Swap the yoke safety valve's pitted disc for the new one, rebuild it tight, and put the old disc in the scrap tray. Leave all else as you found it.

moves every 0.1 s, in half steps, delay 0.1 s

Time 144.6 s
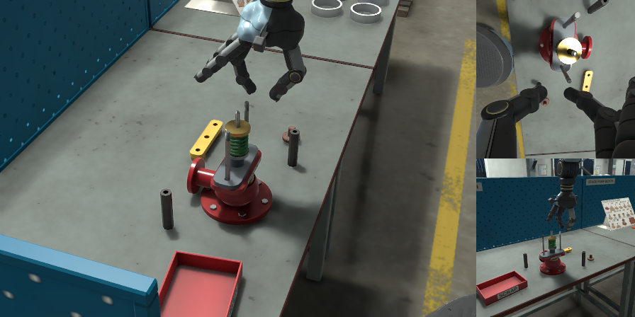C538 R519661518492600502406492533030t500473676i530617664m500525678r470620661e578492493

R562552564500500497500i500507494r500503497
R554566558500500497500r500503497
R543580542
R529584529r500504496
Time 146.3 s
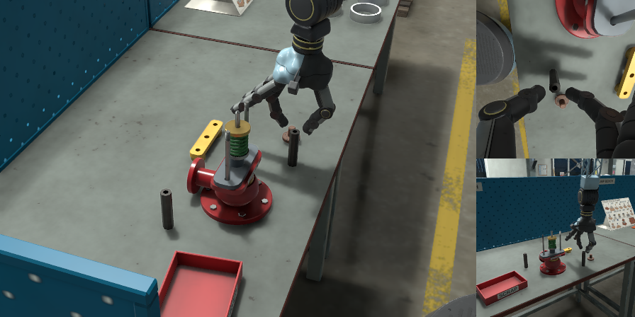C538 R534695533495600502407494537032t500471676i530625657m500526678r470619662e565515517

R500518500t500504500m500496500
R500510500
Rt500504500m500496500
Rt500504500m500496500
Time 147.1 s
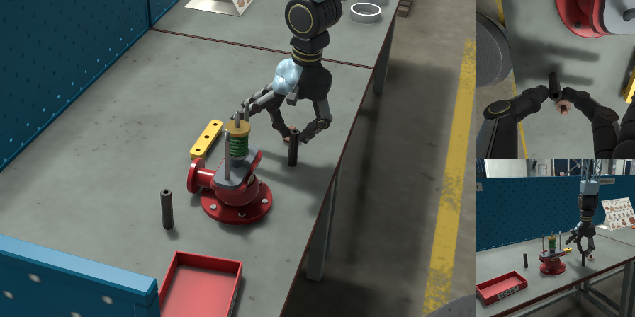C538 R534699533495600502407494537018t500478676i530625657m500519678r470624658e564517518

Rt500503499i500499500m500495498r500499500
Rt500506498i500496504m500489496r500496503
R500498500t500510496i500492506m500485494r500492506
R501482498i500492506r500492506
R500464497t500510497i500492506r500495504
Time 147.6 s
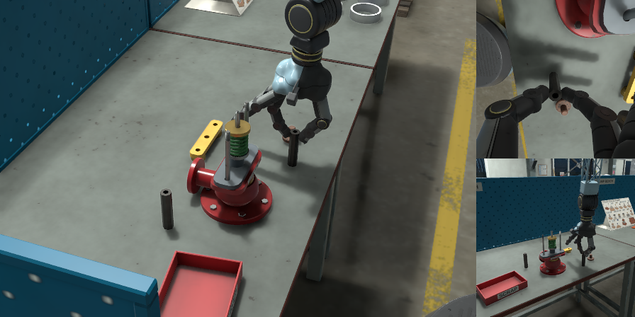C538 R534699533495600502407494537015t500479675i530619662m500517677r470614666e564517518

R496436492i500492506r500498502
R491416486i500492505m500486495
R483402475i500492505r500499501e538426436
R477400463500498500500i500492505e540430423
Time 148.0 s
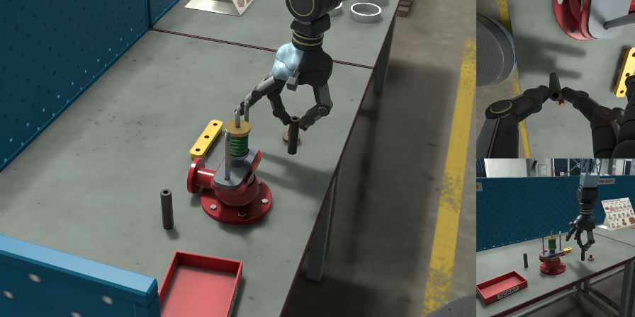C538 R533685531494600502407494537015t500479676i530609668m500517678r470609669e570504510

R468402452i500492505e540438415
R464408444i500492505e539448414
R458416439i500492504e533458415
R456422432e531466421
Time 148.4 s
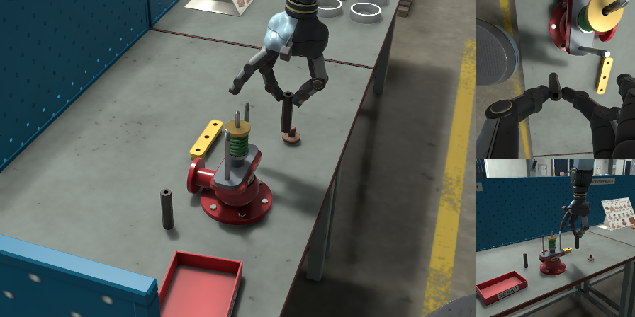C538 R526666521494600502407494536015t500479676i530600674m500518678r470607671e578492493

R450430426498498499500e527476423
R448436422i500497501r500501499e523484428
R445444420500498500500e519490434
R445450420
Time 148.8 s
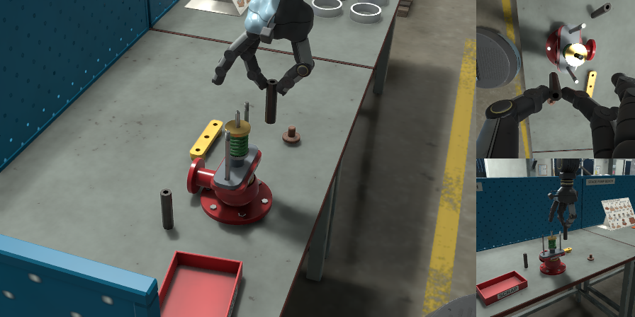C538 R516652506494600502407494535015t500479676i530595676m500518678r470605672e584488479

R448460419500498500500
R450470426500498500500
R461488441
R473500463500498500500
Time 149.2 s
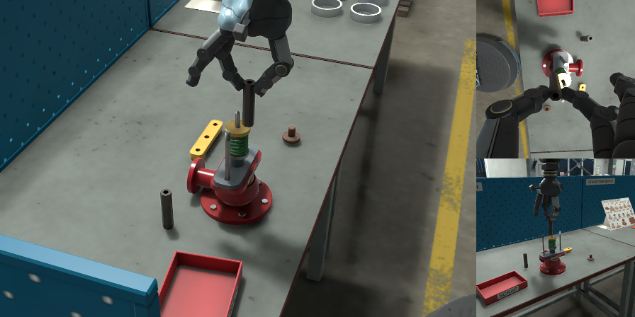C538 R505644490495600502406494534015t500479676i530594676m500518678r470603674e584489469

R487502483
R496500495
hold
hold
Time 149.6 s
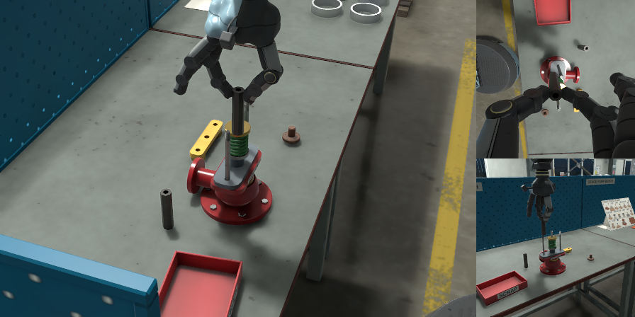C538 R503645486495600502406494533015t500479676i530594676m500518678r470603674e584491468

R488502509
R477502515
R474504515
R483502510
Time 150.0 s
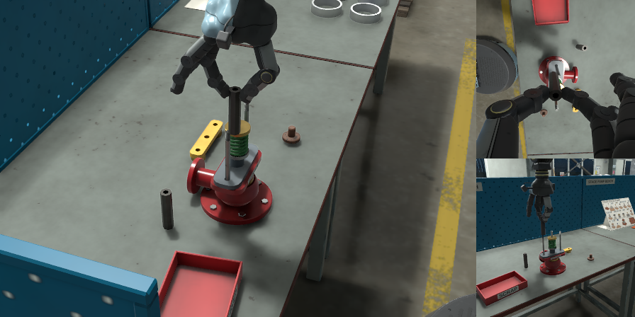C538 R500645488495600502406494533015t500479676i530594676m500518678r470603674e581493469

R494504505
R500506503
R502510504
R502510504
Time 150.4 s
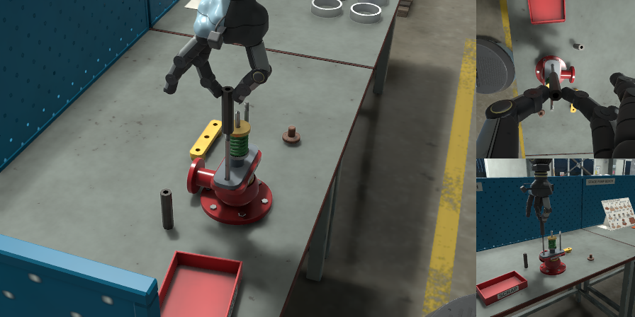C538 R498647489495600502406494533015t500479676i530594676m500518678r470603674e580494469

hold
hold
hold
R500522500
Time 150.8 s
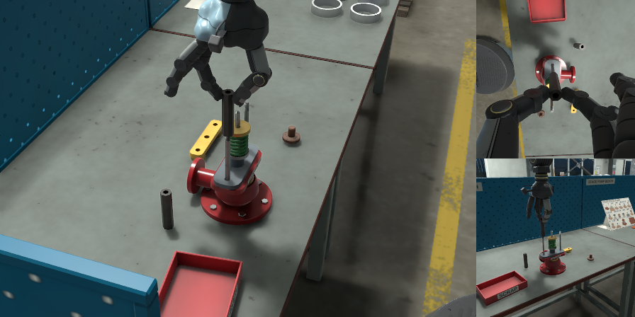C538 R498648490495600502406494533015t500479676i530594676m500518678r470603674e580494470

R500548500
R500574500
R500582500e462550497
R502586501
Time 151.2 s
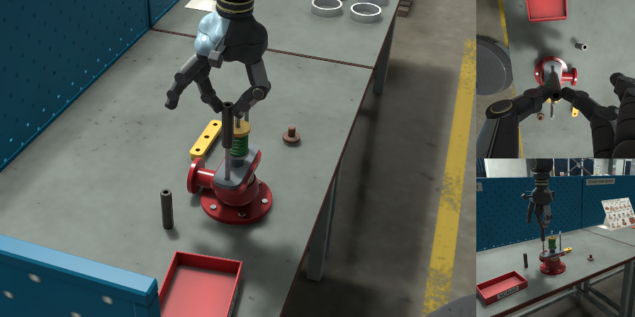C538 R498659490495600502406495533015t500479676i530594676m500518678r470603674e573502470

R502580501
R500560500
R500536500
R503516500
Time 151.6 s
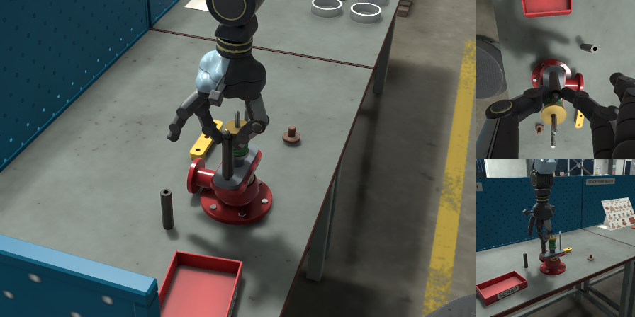C538 R498674490495600502406495533015t500479676i530594676m500518678r470603674e567511471

hold
R502502501
hold
Rt500507497m500489496r500504498
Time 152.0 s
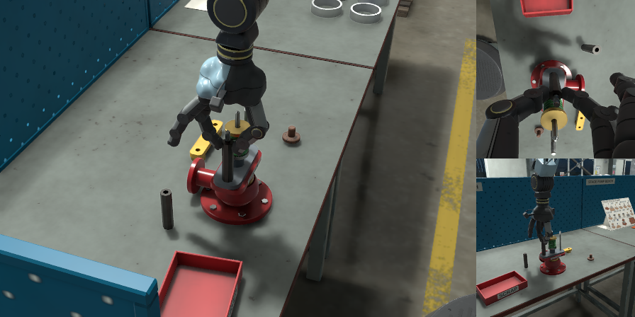C538 R498675490495600502406494533015t500480676i530594676m500518678r470603674e567511471

Rt500502499m500496499r500501499
Rt500499500m500501500r500499500
R502500501r500499501
Rt500499500m500501500
Rt500499500
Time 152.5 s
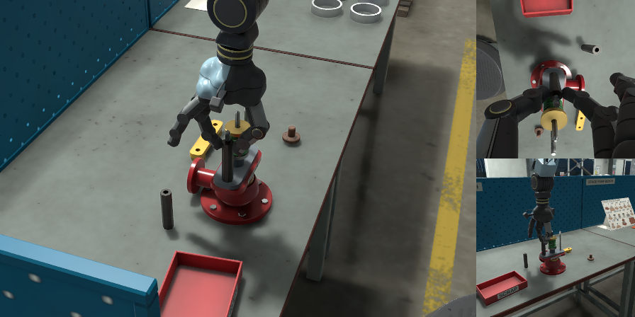C538 R498675490495600502406494533018t500478676i530594676m500520678r470603673e567511471

R500496500t500496500i500504498m500503500r500502499
R500480500t500493500i500513494m500506500r500508494
R500458500t500494500i500520489m500506500r500514490
R496430499t500497500i500519488m500504500r500511492
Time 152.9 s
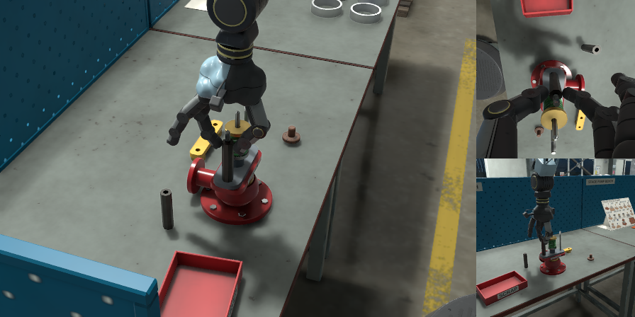C538 R498672490495600502406494533026t500474676i530602673m500523678r470607671e569508471

R488416496i500515489
R462430491500498500500t500499500i500512491m500501500r500512490
R436458485i500508493
R417504481501496498500i500505496
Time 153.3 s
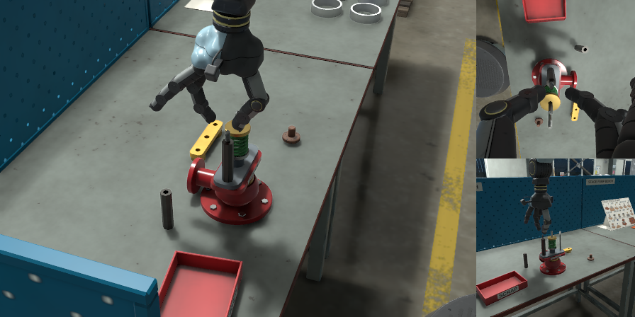C538 R494658488494600502406494533031t500472676i530622660m500526678r470617664e573503469

R411540479500496500500r500505496
R420568481500496500500i500504496r500505496
R432582484i500503497r500505496e449596492
R448594486499498502500i500503497e452596494
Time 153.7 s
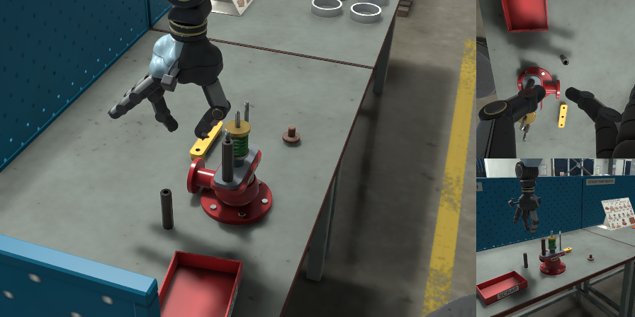C538 R476666484495600502405495530032t500471676i530623659m500526678r470623659e562521467

R463598490
R478584496500498503500i500504496
R490564500
R498532499
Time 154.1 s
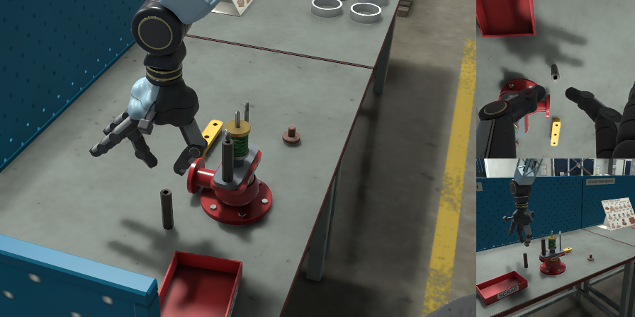C538 R469684483495600502404495529032t500471676i530622659m500526678r470625657e556536467

R502512501
Ri500503497
hold
R500502500
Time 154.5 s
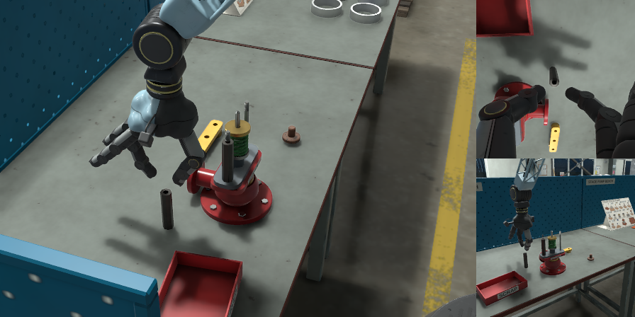C538 R469687483495600502405494529032t500471676i530622660m500526678r470625657e555537468

R500512500500502500500i500505496
R502526501500504500500
R502540501500506500500i500503497
R500548500
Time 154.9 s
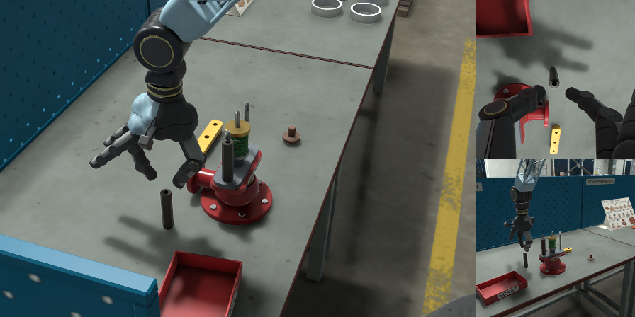C538 R470691483495600502405494531032t500471676i530625657m500526678r470625657e554541467

R499542502
R502532501t500501500m500498500
R499518502t500505500m500495500
R500510500m500495500
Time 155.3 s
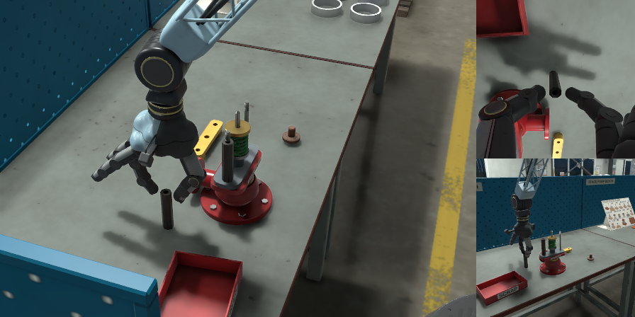C538 R469698483495600502405494532031t500471676i530625657m500526678r470625657e553546468

Rm500495500
Rt500505500m500495500
Rt500505500m500495500
Rm500495500
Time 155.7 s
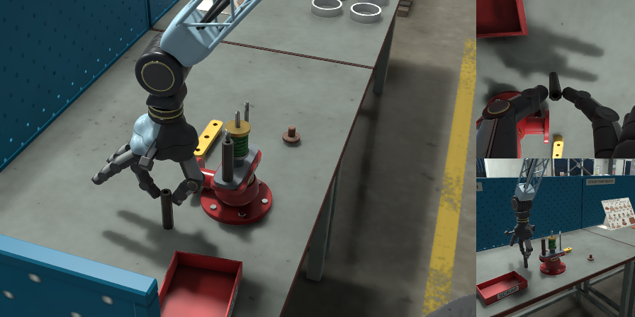C538 R469699483495600502405494532019t500477676i530625657m500520678r470625657e553546468

Rt500501500m500499500
Rt500503498i500498502m500493497r500497502
Rt500507497i500493506m500488495r500493506
Rt500510496m500484493r500493506
R500496500i500492506m500486494r500492506
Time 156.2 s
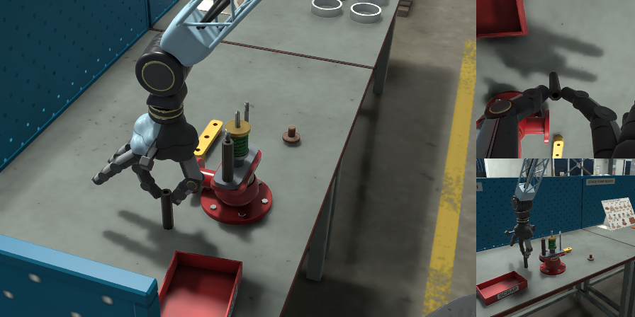C538 R469699483495600502405494532016t500478675i530621660m500517678r470621660e552546468

R502482501i500492506m500486495r500492506
R503462502i500492506r500492506
R506434505i500492505r500492505
R513410510i500492505r500492505
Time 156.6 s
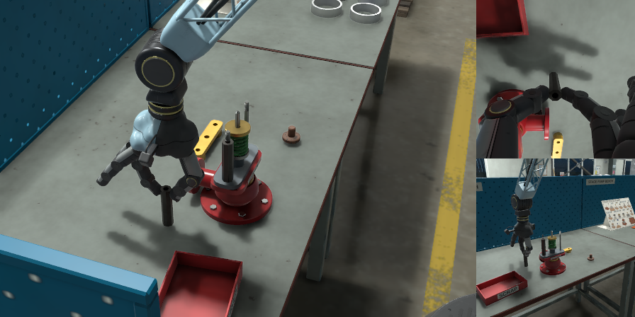C538 R470695483494600502405494532015t500479675i530612667m500517678r470612667e554540468

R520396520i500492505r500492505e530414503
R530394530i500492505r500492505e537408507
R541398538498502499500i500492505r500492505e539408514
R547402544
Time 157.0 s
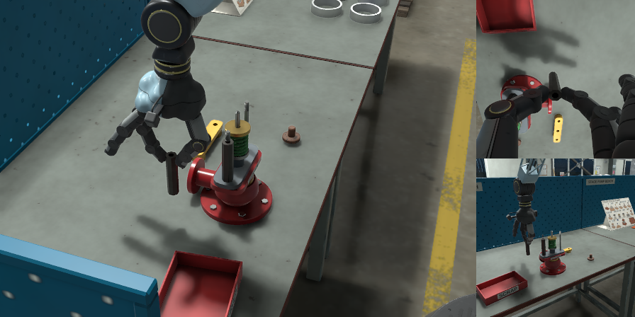C538 R474674487494600502406493532015t500479675i530603673m500517678r470602673e561521470

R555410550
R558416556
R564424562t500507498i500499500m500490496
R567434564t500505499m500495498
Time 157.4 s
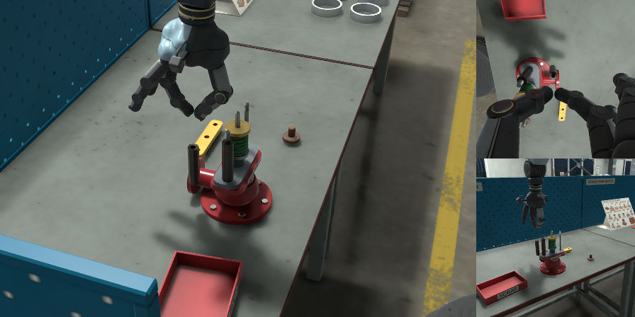C538 R485656498494600501406493533000t500485673i530598675m500506674r470598676e571503476

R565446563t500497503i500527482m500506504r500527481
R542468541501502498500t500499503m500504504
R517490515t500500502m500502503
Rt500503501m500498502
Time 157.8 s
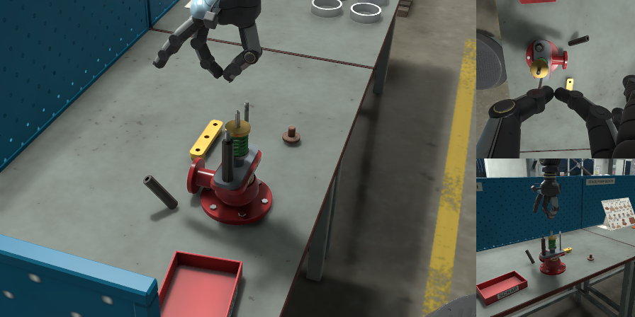C538 R496646508493600502406493534002t500484675i530620661m500510677r470620661e578494480

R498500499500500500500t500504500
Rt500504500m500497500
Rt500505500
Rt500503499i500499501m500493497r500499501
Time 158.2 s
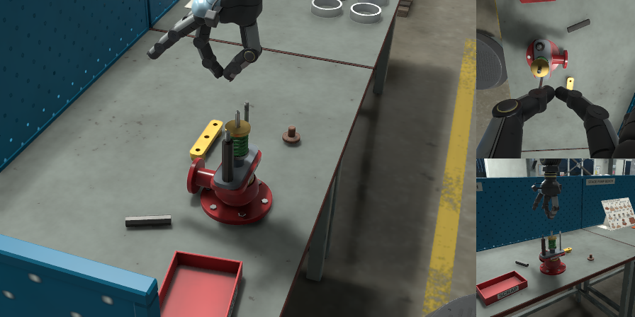C538 R496646508493600502406493534000t500487676i530624657m500508679r470625657e578494481

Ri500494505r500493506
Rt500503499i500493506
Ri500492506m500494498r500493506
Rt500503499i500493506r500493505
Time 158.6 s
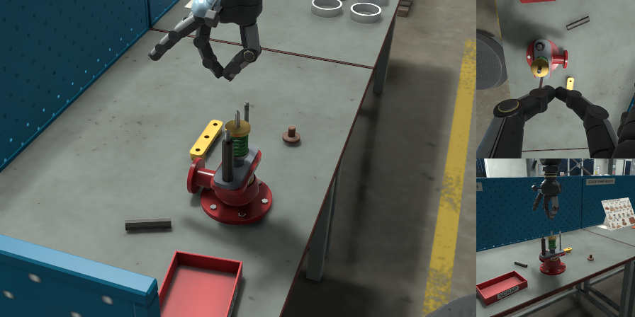C538 R496646508493600502406493534000t500488676i530619661m500507678r470619662e578494481

R497498498500502500500t500501499i500495503m500496498r500496503
R488494493500508500500t500494499i500502499m500506499r500501499
R475498487498518499500t500485500i500508493m500517500r500508493
R462516477498528499500t500482500i500511492m500521500r500510492
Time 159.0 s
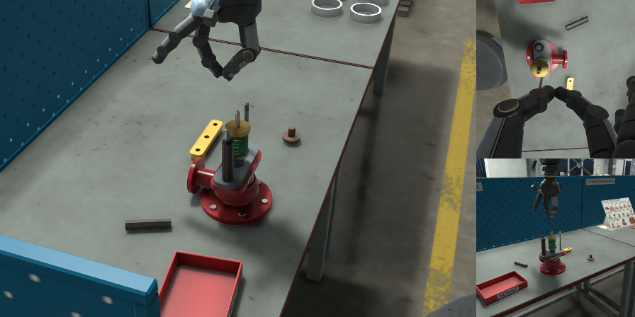C538 R494646507494600502407493537000t500486676i530616664m500509678r470616664e577496479

R453536473498534499500t500486500m500516500
R449550472498536499500m500508500
R448554469498536499500
R449556472498538499500
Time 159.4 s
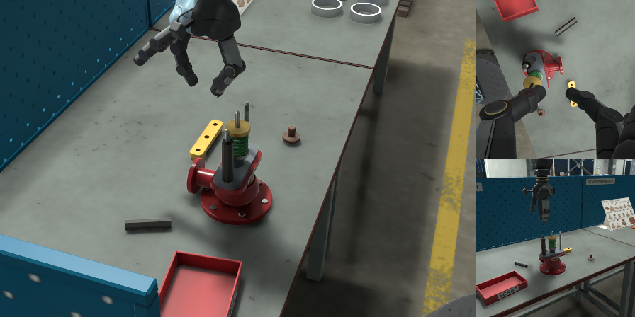C538 R485653502496600502419496558034t500470676i530624657m500527678r470625657e569508472

R450558470500538500500
R450562470499536502500
R450564470497536500500
R449566472497536500500
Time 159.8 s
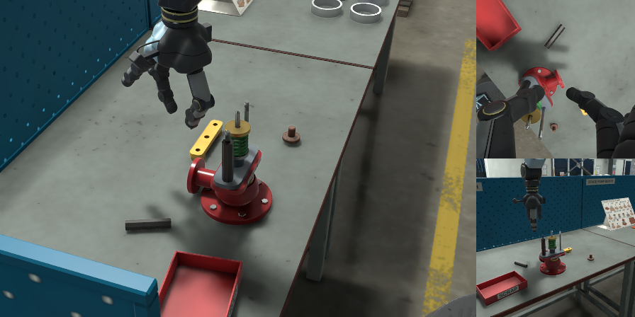C538 R475666496498600502438497578035t500470676i530624657m500528678r470625657e561525467

R449568472498536499500
R449570472500536500500
R449574472499536502500e472602484
R450578470497536500500
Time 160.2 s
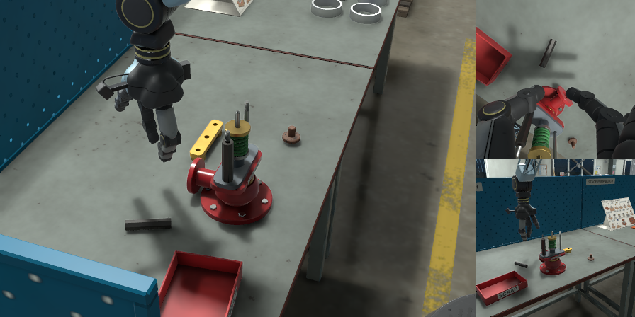C538 R464680490500600502460498592035t500470676i530624657m500528678r470625657e554545463

R450582473497536500500
R450586473499536502500
R457582478499532502500
R472568484499522502500
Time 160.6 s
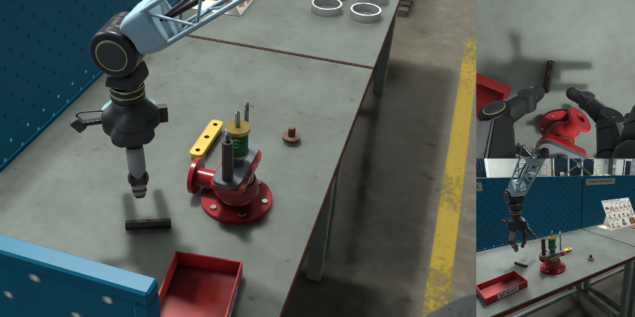C538 R454697484501600501485499599035t500470676i530624657m500528678r470625657e550570465

R485546494
R494520498498504503500
hold
R500498500
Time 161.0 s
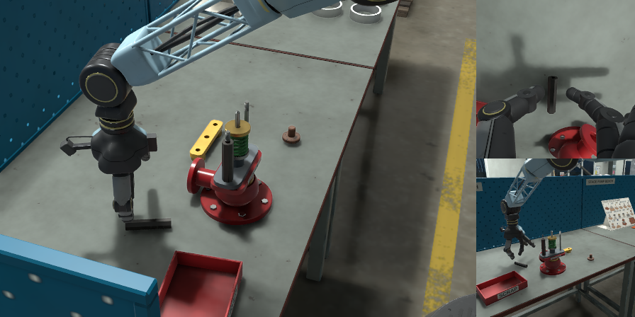C538 R451705482501600500493500600035t500470676i530624657m500528678r470625657e549577467

hold
hold
hold
R500508500
R501526496
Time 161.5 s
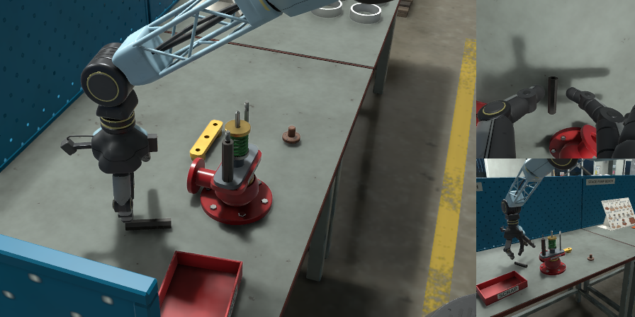C538 R451705482500600500493500600035t500470676i530624657m500528678r470625657e549577467

R502542494
R500550493
R501544496t500503500m500497500
R500526497t500505500m500495500
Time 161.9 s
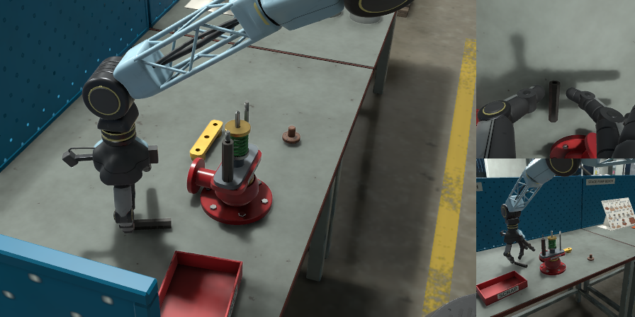C538 R451714481500600500493500600035t500470676i530624657m500528678r470625657e549585468

R500508500
Rt500504500m500495500
Rt500504500m500495500
Rt500504500m500495500
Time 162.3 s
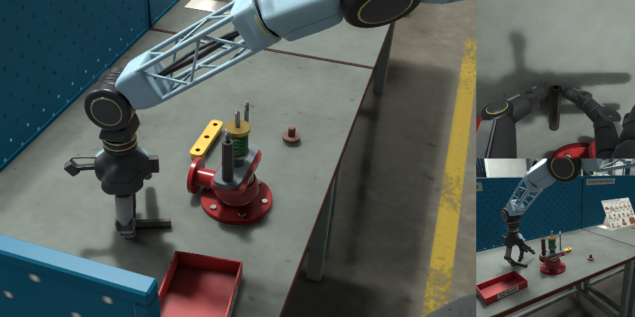C538 R451716481500600500493500600024t500475676i530624657m500522678r470625657e549586469

Rt500504500m500495500
R500500500t500504500m500495500
Rt500500501m500499500
Rt500503499i500498502m500495498r500499501
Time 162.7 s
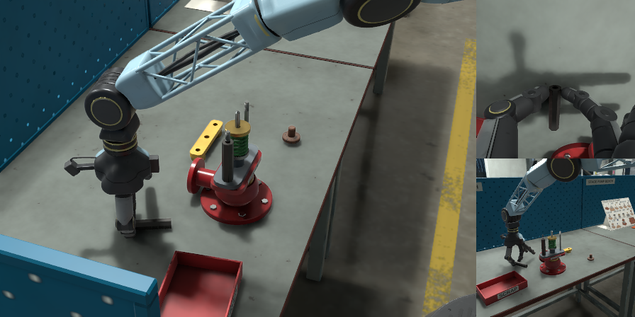C538 R451716481500600500493500600017t500478676i530624657m500518679r470625657e549586469

Rt500505498i500493506m500491496r500494505
Rr500492507
Rt500506498i500492506m500491497r500492507
R500496500i500492506r500492506
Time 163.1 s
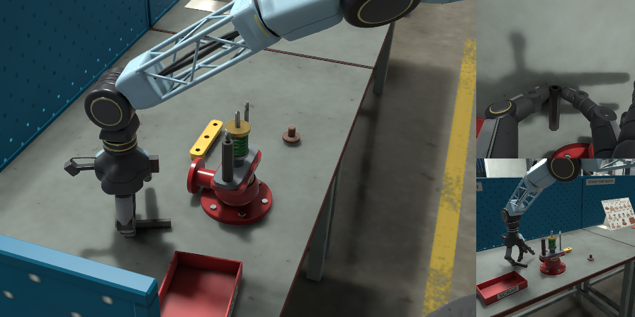C538 R451716481500600500493500600016t500478676i530619662m500517678r470619662e549586469

R502492501i500492506r500492506
R503484500i500492505r500493505
R507474500i500492505r500492505
R512466501i500492505
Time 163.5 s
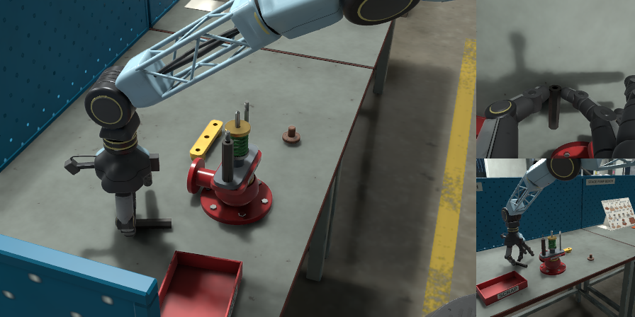C538 R451714481500600500493500600016t500478676i530609669m500517678r470611668e549582468

R519458501i500492505r500495503e504448471
R522454501i500492504r500495503e506444472
R523454502
R523458502
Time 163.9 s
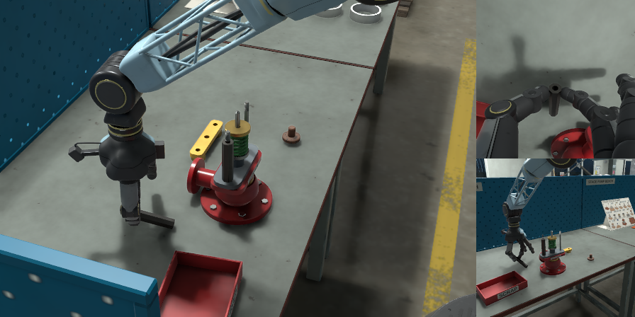C538 R455706481500600500493500600016t500478676i530599674m500517678r470604673e550571463

R519460501i500496502r500498501
R514468501501500498500
R507476500
R504486501t500504499m500496499r500498501
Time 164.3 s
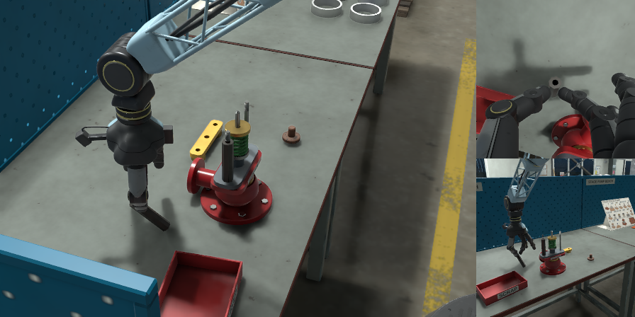C538 R459699481500600500493500600005t500482674i530595676m500511676r470601674e552562460

R502490501m500497500
R502492501t500499502i500530480m500504503r500524483
Rt500501502m500501503
Rm500500502
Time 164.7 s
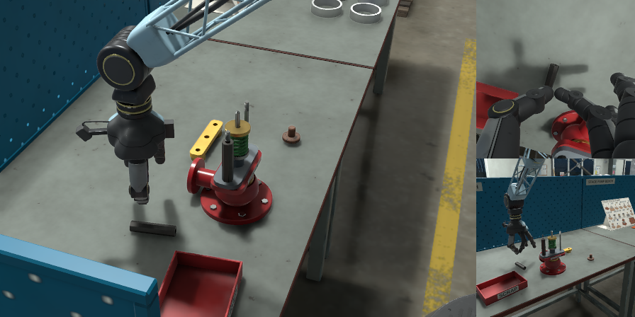C538 R459696481500600500493500600003t500484675i530608669m500510677r470611668e552561460

R500500500t500503501m500496501
Rt500505500
Rt500502500m500501500r500501499
R501506498500504500500t500497500m500507500
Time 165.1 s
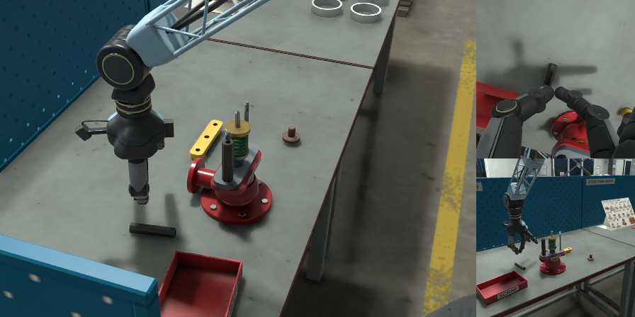C538 R459696481500600500493500600000t500487676i530624657m500508679r470624658e552561460

R501514496500508500500t500493500m500510500
R500522493500512500500t500490500m500512500
R500524490499514502500t500488500m500512500
R502526491499516502500t500489500m500510500
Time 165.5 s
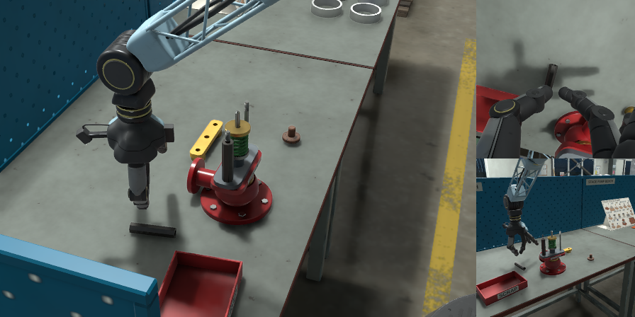C538 R459700480500600500499500600015t500480676i530624657m500518678r470625657e552564460

R502528491500516500500
R500526493500514500500
R499524492500514500500
R501518496500510500500
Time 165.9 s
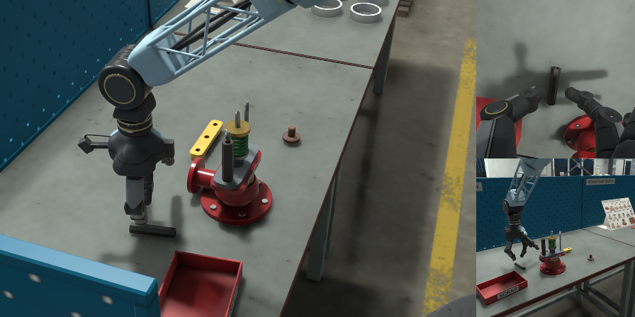C538 R459705478500600500510500600032t500471676i530624657m500526678r470625657e551569459

hold
R500500500
hold
hold
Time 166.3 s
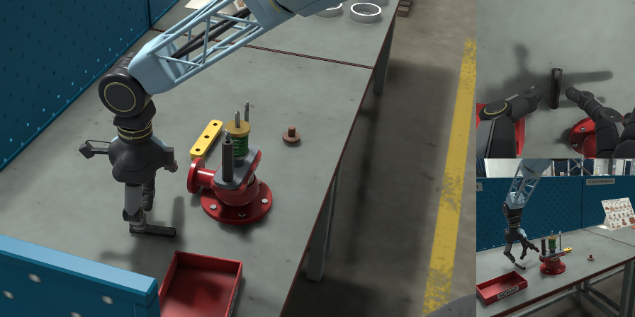C538 R459707478500600500513500599032t500471676i530624657m500527679r470625657e551570459

R500510500499502502500
R502528501499506502500
R503540502500508500500
R502540501t500501500m500499500
